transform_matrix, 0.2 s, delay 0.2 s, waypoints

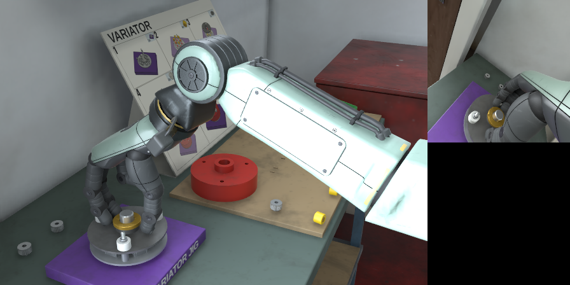R 633 -14 875, 0 0 -100, 100 3 0, 44, tips 20 24 149, 31 87 150, 8 88 150, -13 48 80. Camera 237 451 1278, 44 -79 -43, -88 -48 0
matrix: -0.029 1.000 0.003 0.633 1.000 0.029 0.003 -0.014 0.003 0.003 -1.000 0.875; gripper: 0.044; thumb: 0.020 0.024 0.149; index: 0.031 0.087 0.150; middle: 0.008 0.088 0.150; ring: -0.013 0.048 0.080

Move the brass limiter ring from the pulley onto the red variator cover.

matrix: -0.032 0.999 0.002 0.634 0.999 0.032 0.003 -0.013 0.002 0.002 -1.000 0.875; gripper: 0.033; thumb: 0.020 0.030 0.149; index: 0.031 0.082 0.150; middle: 0.009 0.083 0.150; ring: -0.013 0.048 0.079
